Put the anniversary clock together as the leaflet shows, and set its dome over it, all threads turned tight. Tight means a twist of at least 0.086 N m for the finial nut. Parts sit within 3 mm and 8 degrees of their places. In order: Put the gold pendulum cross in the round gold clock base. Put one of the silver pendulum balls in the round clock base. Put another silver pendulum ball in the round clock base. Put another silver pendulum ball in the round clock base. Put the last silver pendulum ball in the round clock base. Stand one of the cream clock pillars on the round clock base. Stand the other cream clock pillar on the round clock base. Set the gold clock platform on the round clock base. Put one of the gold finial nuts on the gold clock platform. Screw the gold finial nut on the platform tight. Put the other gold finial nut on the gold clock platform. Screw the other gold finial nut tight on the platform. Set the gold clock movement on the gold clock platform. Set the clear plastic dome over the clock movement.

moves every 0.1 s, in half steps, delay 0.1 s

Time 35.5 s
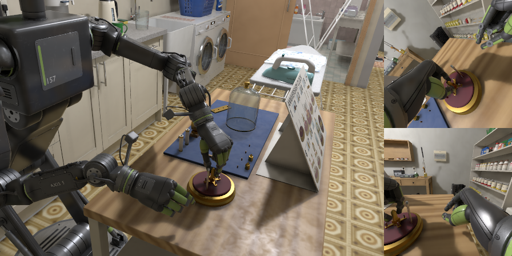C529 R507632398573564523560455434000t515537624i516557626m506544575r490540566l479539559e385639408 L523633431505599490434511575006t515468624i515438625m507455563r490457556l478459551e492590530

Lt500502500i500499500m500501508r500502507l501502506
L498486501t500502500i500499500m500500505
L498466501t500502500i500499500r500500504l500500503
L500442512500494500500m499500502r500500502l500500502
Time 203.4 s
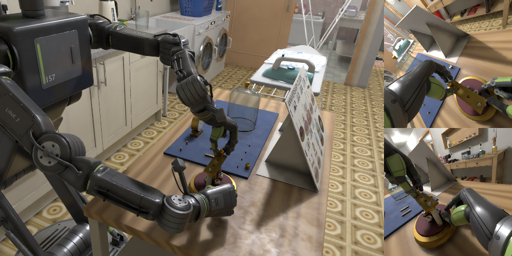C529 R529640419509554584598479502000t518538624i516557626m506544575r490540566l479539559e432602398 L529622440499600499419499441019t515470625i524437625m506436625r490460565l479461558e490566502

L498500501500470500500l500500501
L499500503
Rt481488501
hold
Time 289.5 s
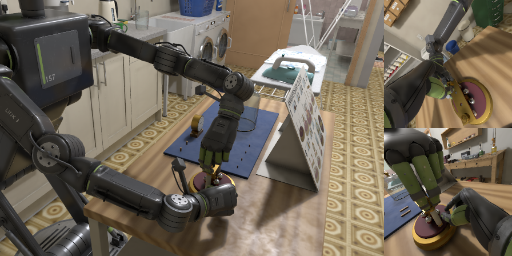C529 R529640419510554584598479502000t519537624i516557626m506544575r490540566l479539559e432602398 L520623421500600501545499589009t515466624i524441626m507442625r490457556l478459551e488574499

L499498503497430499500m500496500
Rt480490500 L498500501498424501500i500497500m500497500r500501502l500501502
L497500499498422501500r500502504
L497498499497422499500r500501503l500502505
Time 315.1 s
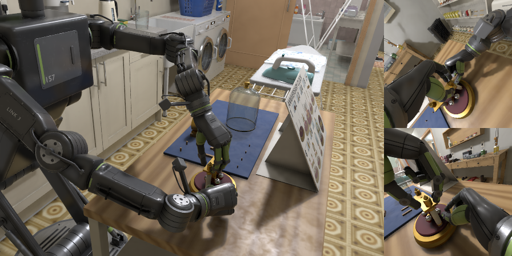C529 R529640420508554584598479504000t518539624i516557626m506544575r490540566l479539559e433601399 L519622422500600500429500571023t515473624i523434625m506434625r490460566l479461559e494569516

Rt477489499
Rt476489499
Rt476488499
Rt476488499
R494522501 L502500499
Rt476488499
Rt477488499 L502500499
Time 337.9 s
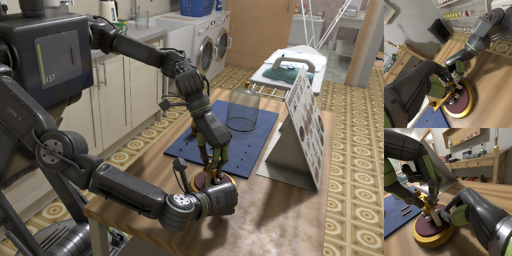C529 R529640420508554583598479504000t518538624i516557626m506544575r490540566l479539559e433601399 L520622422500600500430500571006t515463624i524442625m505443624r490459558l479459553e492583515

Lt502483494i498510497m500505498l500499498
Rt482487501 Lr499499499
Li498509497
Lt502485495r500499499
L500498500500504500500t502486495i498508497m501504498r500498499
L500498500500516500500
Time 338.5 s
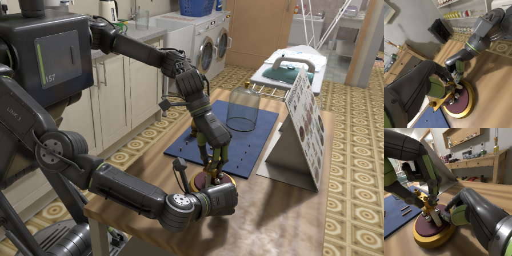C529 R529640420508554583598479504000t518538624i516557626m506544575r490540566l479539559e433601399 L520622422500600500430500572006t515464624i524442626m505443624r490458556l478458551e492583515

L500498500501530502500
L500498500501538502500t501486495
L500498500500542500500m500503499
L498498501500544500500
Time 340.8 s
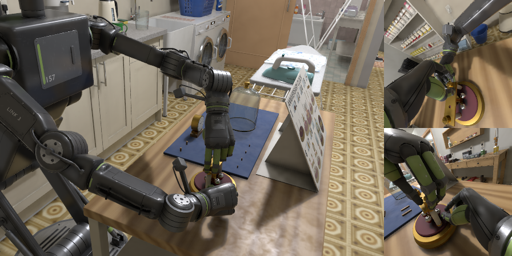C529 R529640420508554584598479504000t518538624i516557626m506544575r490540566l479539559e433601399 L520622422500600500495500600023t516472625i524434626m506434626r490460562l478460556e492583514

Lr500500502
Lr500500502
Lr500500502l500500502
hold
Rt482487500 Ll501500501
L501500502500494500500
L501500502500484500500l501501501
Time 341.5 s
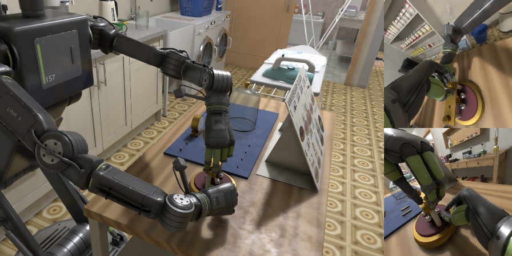C529 R529640420508554584598479504000t518538624i516557626m506544575r490540566l479539559e433601399 L520622422500600500495500600022t515472625i524434626m506435626r490459566l478460559e492583514

L499498503500476500500
L498498501500474500500e504492511
Rt482488501 L498498501500478500500
hold
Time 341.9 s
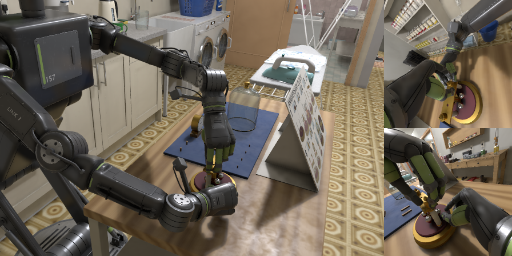C529 R529640420508554584598479504000t518538624i516557626m506544575r490540566l479539559e433601399 L520622422500600500479500598022t515472625i524434626m506435626r490459566l479461560e492582517

hold
hold
Lt500495500i500506500m500505500
hold
Lt500495500i500506500m500506500
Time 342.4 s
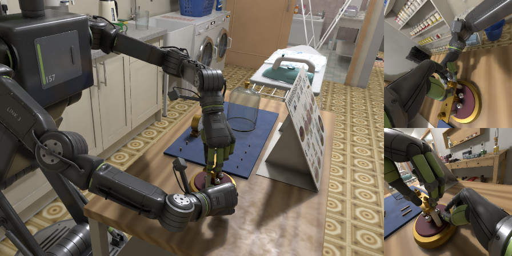C529 R529640420508554584598479504000t518538624i516557626m506544575r490540566l479539559e433601399 L520622422500600500475500597021t515471625i524435626m506436626r490459566l479461560e493582517

Lt500495500i500505500m500506500
Lt500495500
Lt500494498i499504498m500503498l500500499
Lt501487495i498507497m500506496r500500497l500500497
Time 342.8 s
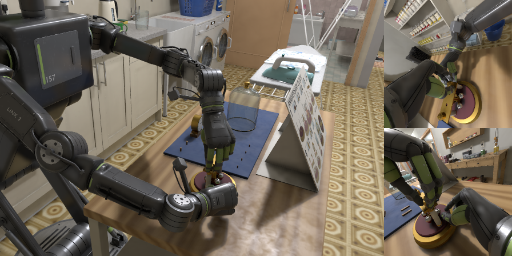C529 R529640420508554584598479504000t518538624i516557626m506544575r490540566l479539559e433601399 L520622422500600500475500597010t515466625i524441626m506441626r490459566l479461560e493582517

Lt501485494i498508497m500507496l501500497
Lt501486495r500500497
Lt501485495i498510497m499509497r500500497l501499497
Lt501484494m499509496
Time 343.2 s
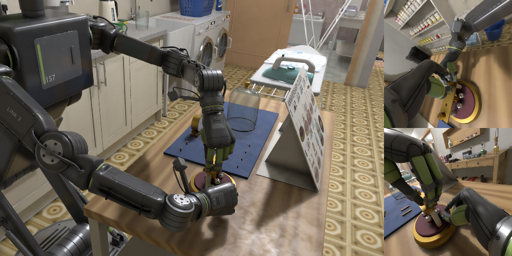C529 R529640420508554584598479504000t518538624i516557626m506544575r490540566l479539559e433601399 L520622422500600500475500597007t515464624i524442626m506442625r490460563l479461557e493582517

Lr500500497
Lt501485495i498509497m500507497r500500497l500500498
hold
Lt501487495i498508497r500499497l500500498
Lt501487496m500506497l500499498
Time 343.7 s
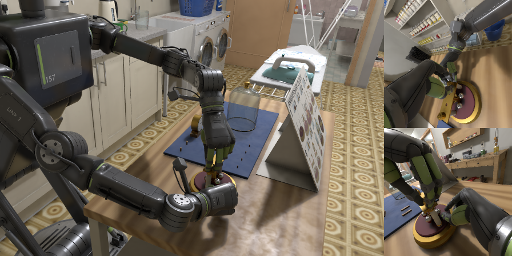C529 R529640420508554584598479504000t518538624i516557626m506544575r490540566l479539559e433601399 L520622422500600500475500597007t515464624i524442626m505443625r490460559l479460553e493582517

L501498502t501488496
Li499508497r499499499
Lt500488496r499499499l500499499
hold
Lm500505498r500499499
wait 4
L501498502500512500500
L501498502500526500500
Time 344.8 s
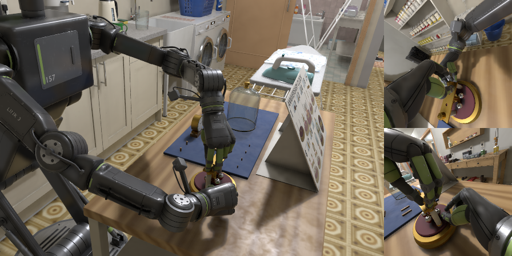C529 R529640420508554584598479504000t518538624i516557626m506544575r490540566l479539559e433601399 L520622422500600500475500597007t515464624i524442625m505443625r490457556l478458551e493582517

L501498502500538500500
L501498502500544500500t500486495i498509497m500506497
L500498500500546500500t500484494i497511496m500507497
L500498500500546500500t499486495i497510496m500505497
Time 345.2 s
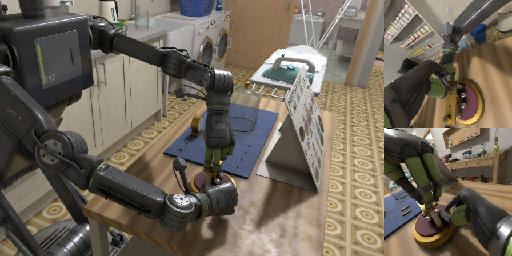C529 R529640420508554584598479504000t518538624i516557626m506544575r490540566l479539559e433601399 L520622422500600500501500600006t516464624i525442626m505443625r490457556l478458551e492582514

L500498500500546500500t498489496i498509497m501503498
L500498500500544500500t497489496
L500496500502542499500t496486495i498511496m500503499
L498496501502536499500t496484494i497513495m500505498
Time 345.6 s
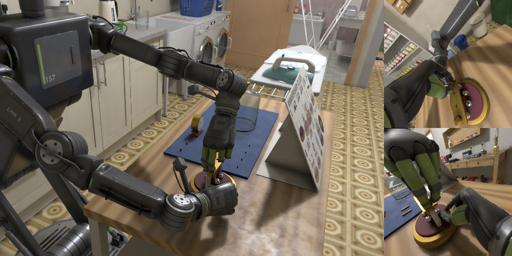C529 R529640420508554584598479504000t518538624i516557626m506544575r490540566l479539559e433601399 L521622422500600500533500594006t518464624i525441626m506444624r490457556l478458551e490579505

L498496501500522500500t497483493
hold
hold
Lm500503499
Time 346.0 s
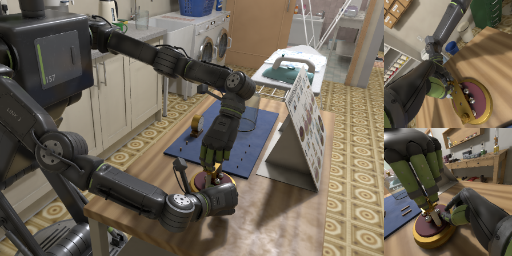C529 R529640420508554584598479504000t518538624i516557626m506544575r490540566l479539559e433601399 L521622422500600500549500587005t517463624i524441626m506445624r490457556l478458551e487575497

hold
hold
L497496502t497484494
hold
Lt496485494m500502498
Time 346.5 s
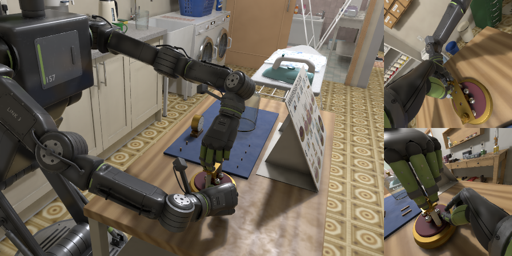C529 R529640420508554584598479504000t518538624i516557626m506544575r490540566l479539559e433601399 L521622422500600500549500587005t517463624i524441626m506445625r490457556l478458551e487576497

Rt482488500 Lt496486495m501502499
Li497512496m501501499
hold
Lt498493498i499506498m500501500
Lt503500500i500501500m499500500
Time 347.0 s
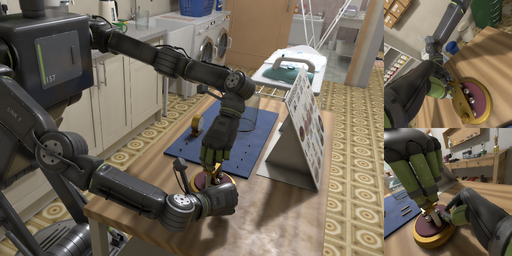C529 R529640420508554584598479504000t518537624i516557626m506544575r490540566l479539559e433601399 L521622422500600500549500587005t513463623i524440626m506445624r490457556l478458551e487576498

Lt504503500i500498500m499498500
Lt503504500i500496500m500495500
R490522503 L497498502t502507500i500494499m500491500r500501502l500501501
Lt501507500i499495499m501490500r500503503l501503503
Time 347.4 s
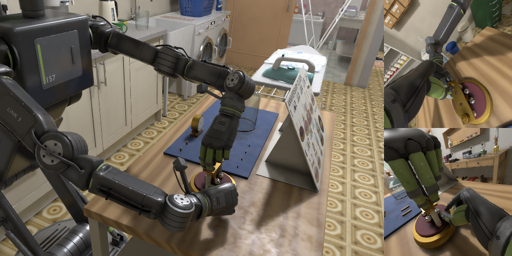C529 R529640420508554584598479504000t518537624i516557626m506544575r490540566l479539559e433601399 L521622422500600500549500587011t515466624i524439626m505443625r490457556l478458551e487576497

Rt482488500 Lt500504500i499497499m501494500r500502506l500502505
Li499500500r500501504
Lt499500500r500500503l500500502
Rt481488501 Lr500500502l500499503
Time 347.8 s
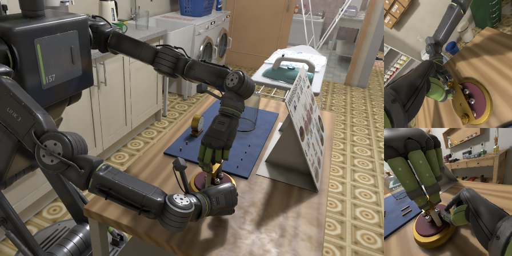C529 R529640420508554584598479504000t518538624i516557626m506544575r490540566l479539559e433601399 L520622422500600500549500587023t516472624i524434625m506434625r490460561l478461555e487576497

Lr500500502
Lr500500502
Rt481488500 Lr500500502l501500501
Lr500500502
Lr500500502
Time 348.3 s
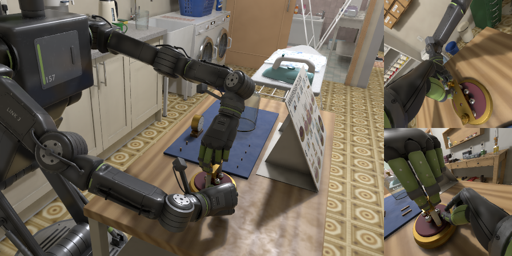C529 R529640420508554584598479504000t518538624i516557626m506544575r490540566l479539559e433601399 L520622422500600500549500587023t515472624i523435625m506434625r490460565l478460558e487576497

L499500503l500501501
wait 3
L499500503500498500500t500498500i500502500
L499500503500492500500t500494499i500504499m500503499r500500498l501500499
L501500502499470498500t500498500i500502500m500501500r500499500l501500500
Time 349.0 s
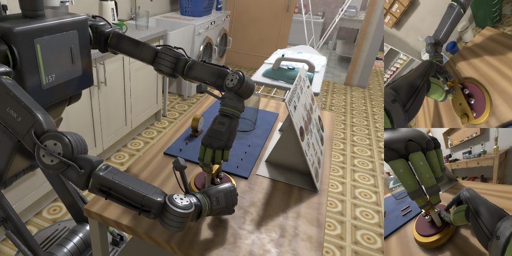C529 R529640420508554584598479504000t518538624i516557626m506544575r490540566l479539559e433601399 L521622422500600500548500588021t515471624i523436625m506434625r490460566l478461559e487576498

L498500501499446498500t500501501i500499500m500500501r500500501
L497500502500430500500m500499501r500500501l500500501e519524575
L497500502498420501500i500498500
L496500500498414501500e503528545
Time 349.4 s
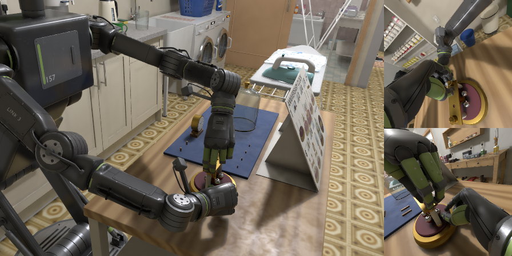C529 R529640420508554583598479504000t518538624i516557626m506544575r490540566l479539559e433601399 L521622422501600501508499600021t515471625i523436625m506435625r490460566l479461560e491581510

L495500499498410501500e489550516
L496498498498410501500
Rt481487500 L497498499497416499500
L498496501499438498500
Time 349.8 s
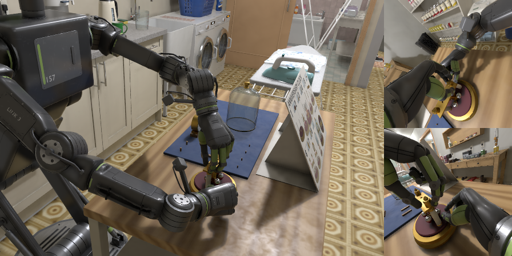C529 R529640420508554584598479504000t518538624i516557626m506544575r490540566l479539559e433601399 L520622422500600500445500583021t515471625i523435625m506435625r490460566l479461560e491588516

L500498500500472500500
hold
hold
hold
Lt500494500i500505500m500505500
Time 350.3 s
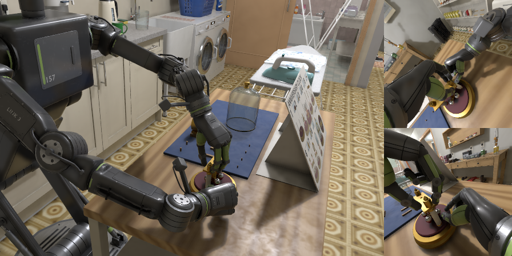C529 R529640420508554584598479504000t518538624i516557626m506544575r490540566l479539559e433601399 L520622422500600500429500571021t515471625i523435625m506435625r490460566l479461560e490589514

hold
Lt500494500i500505500m500505500
Lt500494500i500505500m500505500
Lt500499500i500501500m500501500
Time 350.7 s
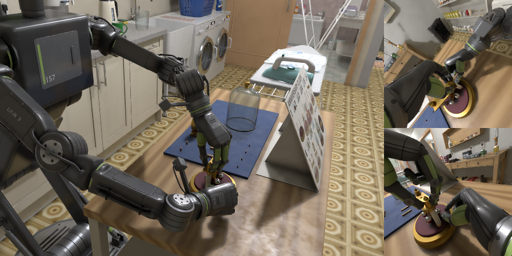C529 R529640420508554584598479504000t518538624i516557626m506544575r490540566l479539559e433601399 L520622422500600500429500571011t515466625i524439626m506439625r490460566l479461560e490589514

Lt501488496i499505498m500505498r500500499l500500499
Lt502478491i498510496m499510495r500500497l501500497
Lt503475489i498512495m499511494
Lt503475489i498513495m499513494r500500497
Lt503475489i498514495r500500497l501500497
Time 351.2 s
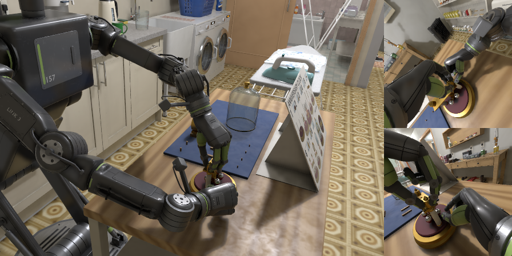C529 R529640420508554584598479504000t518538624i516557626m506544575r490540566l479539559e433601399 L520622422500600500430500571006t515463624i524441625m506441625r490460564l479461557e490589514

Lt503474488i497514495r500500497
Li497513495r500500497
Lt503475489i497512495r500500497l500500498
Lt503477490i497511496m500511495l500500498
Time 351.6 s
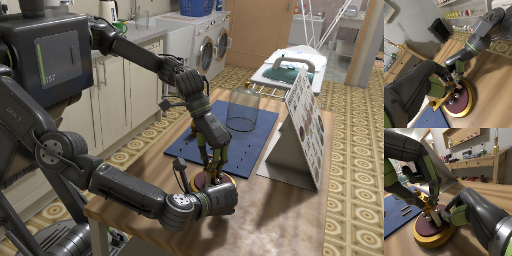C529 R529640420508554583598479504000t518538624i516557626m506544575r490540566l479539559e433601399 L520622422500600500430500571006t515462624i524442625m506442625r491460560l479461554e490589514

Lt503478491m500510495r500499497
Lt503479491i498510496l500499498
Lt502480492
Rt480488501 Li498510496m499509496r499499499
Ll500499499
Lt502480492r499499499
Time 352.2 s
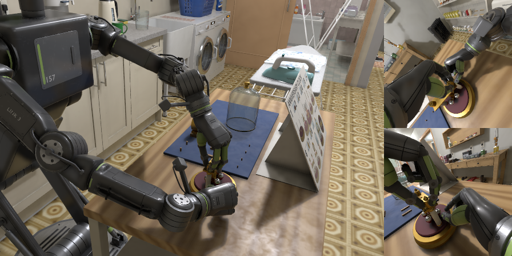C529 R529640420508554584598479504000t518538624i516557626m506544575r490540566l479539559e433601399 L520622422500600500430500571006t515463624i524442625m506442625r490459557l479460552e490589514

L501498502500506500500r500498499l500499500
Rt481487499 L501498502500520500500
L501498502500532500500
Rt481486499 L501498502500540500500t502479491i498511496m500509495l500499500
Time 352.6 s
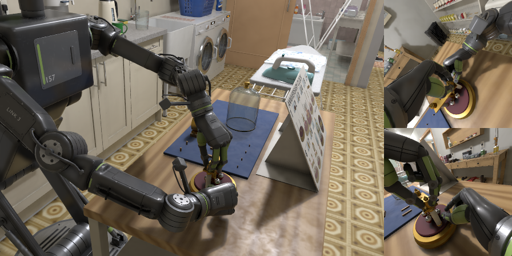C529 R529640420508554584598479504000t518538625i516557626m506544575r490540566l479539559e433601399 L520622422500600500437500578006t516463624i524442625m506442625r490457556l478459551e490589514

L500498500500544500500
Rt482487500 L500498500500546500500t500478491m500509496
L500498500500546500500t499477490i497513495m500509496
L499498498500546500500i497514495
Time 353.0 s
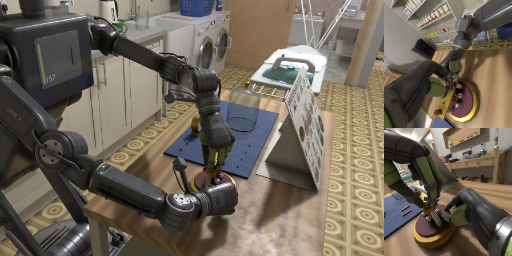C529 R529640420508554584598479504000t517538624i516557626m506544575r490540566l479539559e433601399 L520622423500600500466500594005t519462624i524441625m505444624r490457556l478458551e491588516

L499498498500544500500t496477490
L499498498500540500500
L496496498500528500500t495478491m500506497
L496496498500514500500t494479491m501504497
